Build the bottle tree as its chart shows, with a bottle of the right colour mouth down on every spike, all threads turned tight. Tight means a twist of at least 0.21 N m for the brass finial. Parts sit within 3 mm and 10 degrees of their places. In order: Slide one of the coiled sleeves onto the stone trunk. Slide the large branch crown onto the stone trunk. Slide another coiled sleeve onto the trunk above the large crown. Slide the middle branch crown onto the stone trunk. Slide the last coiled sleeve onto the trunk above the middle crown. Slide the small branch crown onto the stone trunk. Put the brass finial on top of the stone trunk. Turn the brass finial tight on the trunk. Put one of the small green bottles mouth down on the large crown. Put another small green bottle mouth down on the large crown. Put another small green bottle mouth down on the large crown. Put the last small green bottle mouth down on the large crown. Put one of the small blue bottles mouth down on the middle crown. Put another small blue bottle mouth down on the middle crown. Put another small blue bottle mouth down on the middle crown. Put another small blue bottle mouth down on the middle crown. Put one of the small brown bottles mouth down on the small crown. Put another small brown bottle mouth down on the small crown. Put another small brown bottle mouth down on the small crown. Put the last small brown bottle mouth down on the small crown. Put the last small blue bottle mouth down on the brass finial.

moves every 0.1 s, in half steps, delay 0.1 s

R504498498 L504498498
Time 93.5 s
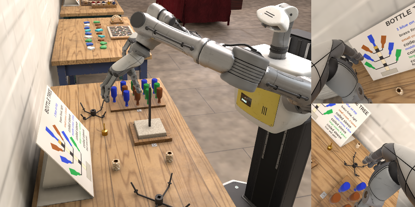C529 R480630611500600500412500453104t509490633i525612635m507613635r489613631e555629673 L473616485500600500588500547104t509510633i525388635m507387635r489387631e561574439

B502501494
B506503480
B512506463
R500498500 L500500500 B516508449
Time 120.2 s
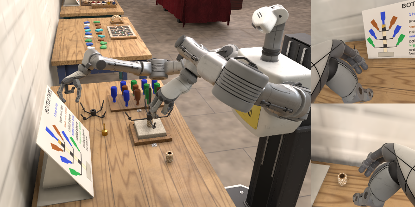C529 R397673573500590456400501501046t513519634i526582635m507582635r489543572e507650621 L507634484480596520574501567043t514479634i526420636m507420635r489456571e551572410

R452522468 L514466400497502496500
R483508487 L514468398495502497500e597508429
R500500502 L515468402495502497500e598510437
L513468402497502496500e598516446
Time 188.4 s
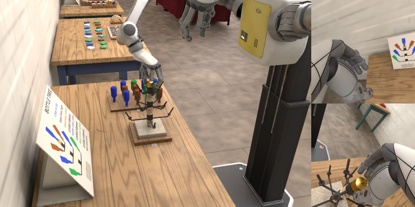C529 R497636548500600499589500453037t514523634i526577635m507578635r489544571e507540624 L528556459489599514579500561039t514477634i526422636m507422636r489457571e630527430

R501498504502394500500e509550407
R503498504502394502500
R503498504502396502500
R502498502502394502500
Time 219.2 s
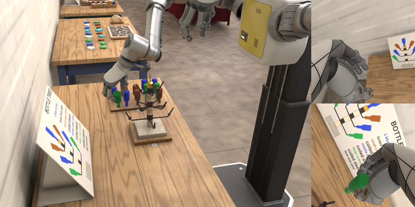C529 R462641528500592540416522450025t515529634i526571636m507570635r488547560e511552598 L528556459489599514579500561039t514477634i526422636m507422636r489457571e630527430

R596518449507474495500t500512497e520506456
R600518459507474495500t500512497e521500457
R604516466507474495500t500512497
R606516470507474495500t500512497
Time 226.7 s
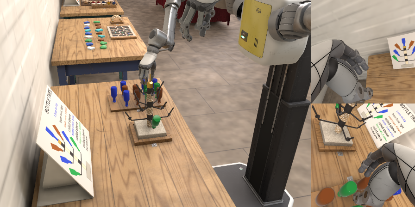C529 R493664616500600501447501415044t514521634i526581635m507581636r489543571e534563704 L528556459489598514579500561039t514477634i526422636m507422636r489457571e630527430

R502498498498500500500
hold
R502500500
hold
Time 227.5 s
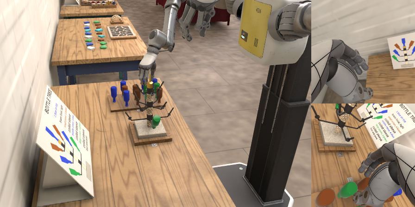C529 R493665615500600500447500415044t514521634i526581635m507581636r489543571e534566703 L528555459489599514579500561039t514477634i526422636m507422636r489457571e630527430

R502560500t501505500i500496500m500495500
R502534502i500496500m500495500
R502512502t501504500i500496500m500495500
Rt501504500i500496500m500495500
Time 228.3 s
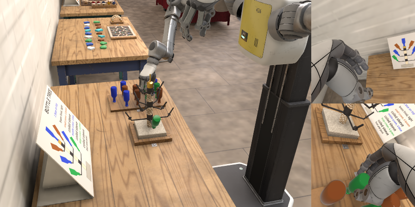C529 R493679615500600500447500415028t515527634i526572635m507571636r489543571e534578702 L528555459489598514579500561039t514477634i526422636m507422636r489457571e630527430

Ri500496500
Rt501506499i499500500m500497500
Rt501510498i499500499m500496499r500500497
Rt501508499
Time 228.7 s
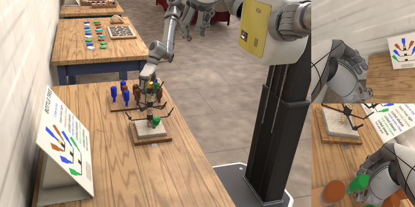C529 R493679615500600500447500415028t514526634i526569635m507571635r489543571e534578702 L528555459489599514579500561039t514477634i526422636m507422636r489457571e630527430

R502480502i500497499r500500497
R502444500t500507499m500495499r500500497e492448500
R510424490498506502500t500508498i500496499r500500497e499444506
R527426471495516507500t500509498m499495498r500500497
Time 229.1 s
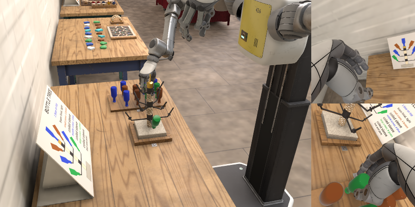C529 R493674615500600500447500415026t515528634i526571635m507570635r489543567e534573703 L528556459490599514579500561039t514477634i526422636m507422636r489457571e630527430

R541438449492522514500t501510498i499496499m499494498r500501497
R553454435489526516500t501511497r500501497
R557464426487530517500t501511497i499495499m500494498r500501497
R561468422487530519500t500511497r500501498e481584465
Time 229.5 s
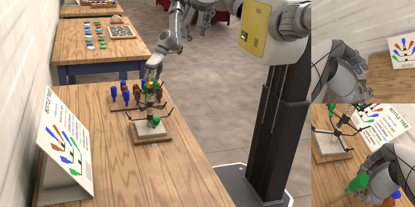C529 R501661605491599495435490425025t515528634i526570635m506570635r489544563e537576705 L528555459489598514579500561039t514477634i526422636m507422636r489457571e630527430

R560468420487530519500t500511498
R560470420489530518500t500511498r500502499
R565472421489530518500t500511498e471622400
R565472421489530518500t500511497e475624378
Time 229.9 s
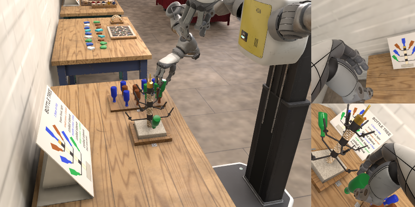C529 R513653587476597489422474443025t515528634i526570635m507570635r489546561e532597694 L528556459490599514579500561039t514477634i526422636m507422636r489457571e630527430

R564474419489530518500t500511497e485624356
R564480417489530518500t500511497e518634344
R564490417489530518500t500511498e561644346
R564504419489530516500t500511498e599640355
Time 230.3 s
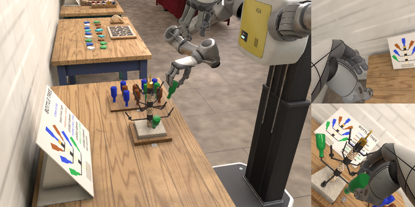C529 R526648570461591488416459465025t515529634i526570635m507570635r489547560e531624665 L528556459490599514579500561039t514477634i526422636m507422636r489457571e630527430

R554510439490524514500t500511498e592600393
R527506472t500511497e548544450
Rt500511497e512510488
R499500504500500500500t499509498i499497499
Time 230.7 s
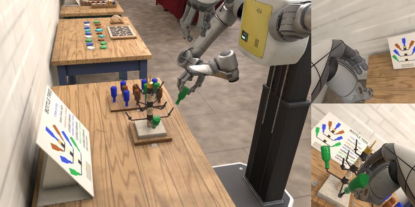C529 R535648557451586489416450481025t515528634i526570635m507570635r489547560e548645643 L528556458489598514579500561039t514477634i526422636m507422636r489457571e630527430

Rt499507499m500495498
Rt499507499
R500506498500500502500t499508498e509504502
R492522500501502506500t499509498i500498500e523512512
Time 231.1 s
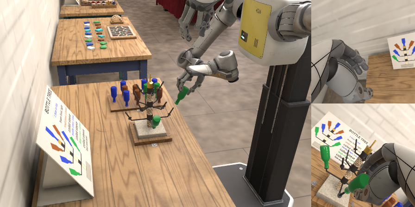C529 R535648557451587489415450481026t515527634i525570635m507570635r489547560e548646643 L528556459490599514579500561039t514477634i526422636m507422636r489457571e630527430

R488528502501502508500t499509498e534518516
R486528503t499509498e538520517
R484528499500500502500t499508498e538518517
R483534497t499509498i500497499e537518515
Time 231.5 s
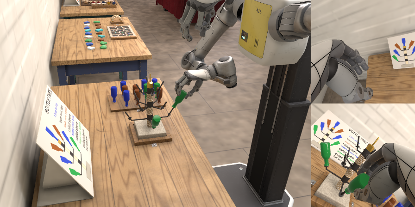C529 R532654557448585491417447482026t515528634i525570635m507570635r489547560e554649646 L528556459489598514579500561039t514477634i526422636m507422636r489457571e630527430

R484532499t499510498i500496499m500494498e527512513
R486526501t499512498
R492516501t499512497
Rt499511497
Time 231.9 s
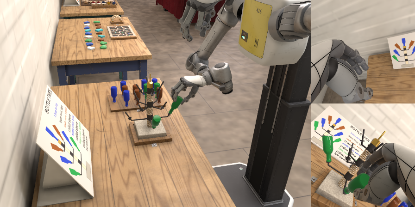C529 R528661556448585492417447482025t515528634i526570635m507570635r489547560e560652649 L528556459489598514579500561039t514477634i526422636m507422636r489457571e630527430

R500500502t499511497i499496499
Rt499511497m500493497
Rt499511498
Rt499505499i500498500m500497499
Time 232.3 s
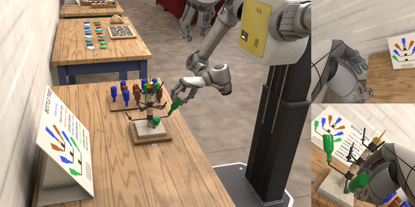C529 R528662556447585491417447482025t515528634i526570635m507570635r489547560e560652649 L528556459489598514579500561039t514477634i526422636m507422636r489457571e630527430

R502498502t500501500i501500500m500500501
Rt500500499i500501500m500501500
Rt500499500m500501500
R504494501i499501500
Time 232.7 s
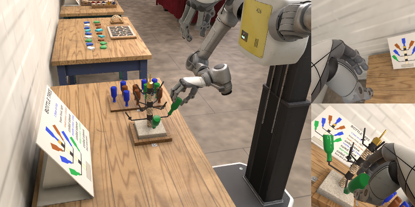C529 R528662556447585491417447482028t515527634i526571635m507571636r489547560e560652649 L528556459489598514579500561039t514477634i526422636m507422636r489457571e630527430

R509486502t500499500i500502500m500501500e513506495
R512468508500498500500t500497500i500504500m500503500e516508497
R513444514502496498500t499494500i500507500m500508500r500498504e518510497
R488442525505490493500i500507500m500508500r500499506e505500513
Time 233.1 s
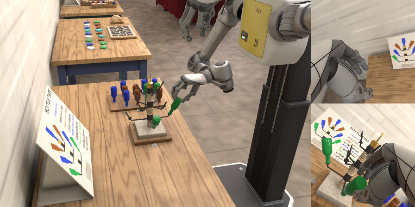C529 R530657557448585491417447481033t514524634i526574635m507573636r489547561e562653649 L528556459489598514579500561039t514477634i526422636m507422636r489457571e630527430

R443464535506484489500r500499506e468476547
R414484541508480488500t500499500r500499506e442454572
R405492546508478488500t500501500e438440583
R408498550508478486500r500499503e443432588
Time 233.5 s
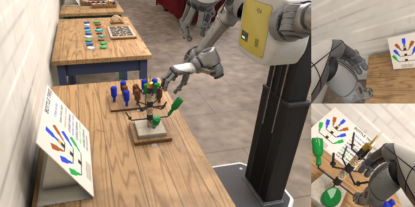C529 R517650564457590490417456467044t514520634i526580635m507580636r489545569e557648658 L528556459489598514579500561039t514477634i526422636m507422636r489457571e630527430

R412502553508478486500r500499502e451426588
R415506557508478488500e460420589
R418510562506480489500e468416587
R424516571506480487500
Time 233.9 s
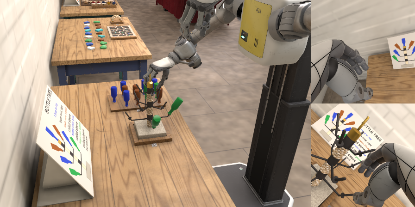C529 R498652575468594490420467450043t514521634i526580635m507580636r489543571e546633676 L528556459489598514579500561039t514477634i526422636m507422636r489457571e630527430

R431520578508478486500
R442520584508478486500
R456522592508480486500
R471524597508480486500
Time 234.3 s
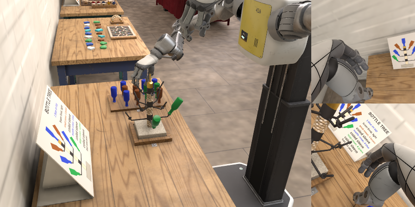C529 R484656591479597492426479436043t514521634i526580635m507580636r489543571e543614694 L528556459489598514579500561039t514477634i526422636m507422636r489457571e630527430

R488522598508478486500e509404561
R504520599508478486500e510400555
R518518598507480484500
R530516596509480484500
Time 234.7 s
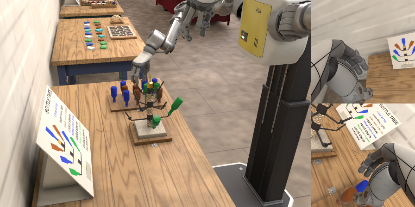C529 R483662612490599495437490423043t514521634i526580635m507580636r489543571e545594707 L528556459489599514579500561039t514477634i526422636m507422636r489457571e630527430

R540512592510478486500
R536508573506484489500
R519502535503494493500
hold
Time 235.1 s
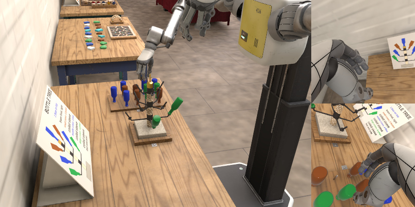C529 R490664630499600499447499415043t514521634i526580635m507580636r489543571e550576715 L528555459489599514579500561039t514477634i526422636m507422636r489457571e630527430

hold
R502544500502500498500
R504582501t500502500i500498500m500497500
R504574501t501505500i500495500m500494500
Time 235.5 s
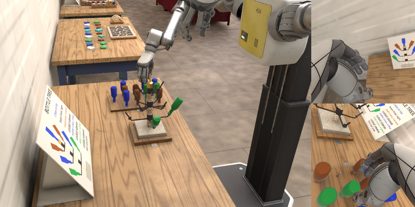C529 R490670629500600500447500415043t514521634i526580635m507580636r489543571e549577714 L528556459489599514579500561039t514477634i526422636m507422636r489457571e630527430

R502548502t501505500
R504524501t501505500i500495500m500494500
Rt501504500i500495500m500494500
Rt501504500i500495500m500494500
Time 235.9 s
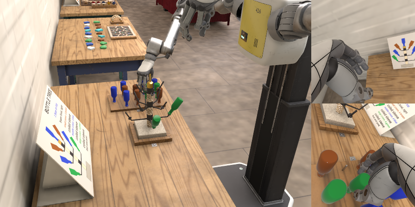C529 R490680630501600500447501415030t515527634i526574635m507573636r489543571e549586713 L528555459489599514579500561039t514477634i526422636m507422636r489457571e630527430

Rt500499500i500495500m500499499
Ri500495500
Rt500503499i499500500m499497499
Rt501509498i499499499m499495499r500500499
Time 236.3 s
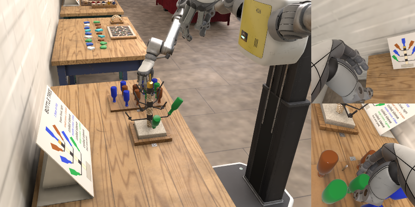C529 R490680630500600500447500415028t514526634i526569636m507571635r489543571e549586713 L528555459489599514579500561039t514477634i526422636m507422636r489457571e630527430

Rt501512498i499498499m500494499r500500497
R500492500t501510498i500496499
R500460500t501509498r500500497
R501426496498500500500t500508499r500500497
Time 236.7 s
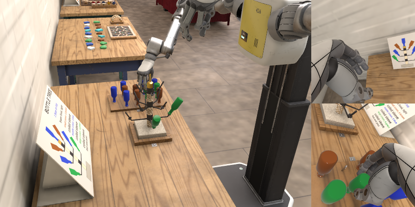C529 R490678630500600500447501415026t515528634i526570635m507570636r489543569e549586713 L528555459489599514579500561039t514477634i526422636m507422636r489457571e630527430

R501416473487500496500t500509498i499496499m499494498r500500497
R498424447477500494500t501510498r500500497
R493440422468500494500t501511498i499496499m499494498r500501497
R493456408466500492500t501511497m500493497r500501497
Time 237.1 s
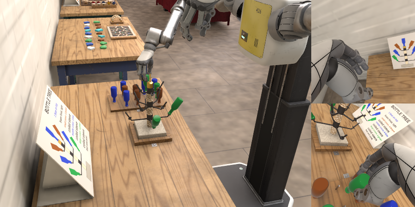C529 R490661621503599488447491416026t515528634i526570635m506570636r489543565e548576714 L528555459489599514579500561039t514477634i526422636m507422636r489457571e630527430

R492464404466502492500t501512497i499495498r500501497
R494464403464502493500t501512497r500501498
R494460403464500493500t500512498i499495499
R496460411466500494500t500512497r500502499
